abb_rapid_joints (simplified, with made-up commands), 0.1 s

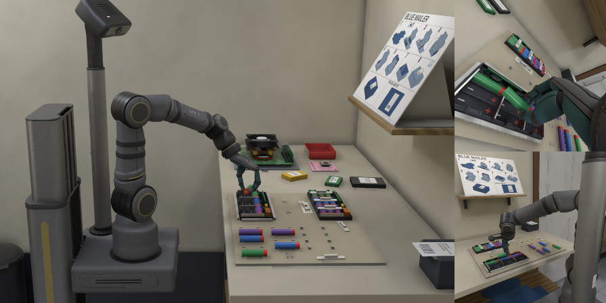R joints -48 -8 -9 122 -43 56 77, 392 150 70, -2 -7 -100, 95 -31 0, 13, tips 12 25 105, 20 51 106, 6 51 105. Torso joints 385. Base. Camera 264 -1561 668, 3 96 -27, 100 -3 1
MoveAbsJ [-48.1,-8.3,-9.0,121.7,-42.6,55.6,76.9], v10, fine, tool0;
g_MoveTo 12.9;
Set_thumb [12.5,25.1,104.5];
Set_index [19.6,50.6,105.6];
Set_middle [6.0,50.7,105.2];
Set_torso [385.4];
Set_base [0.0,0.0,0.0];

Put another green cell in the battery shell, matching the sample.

MoveAbsJ [-50.6,-7.5,-7.4,122.6,-41.3,48.4,68.5], v300, fine, tool0;
g_MoveTo 0.0;
Set_thumb [13.8,42.6,98.6];
Set_index [18.2,42.3,102.1];
Set_middle [5.1,41.5,101.4];
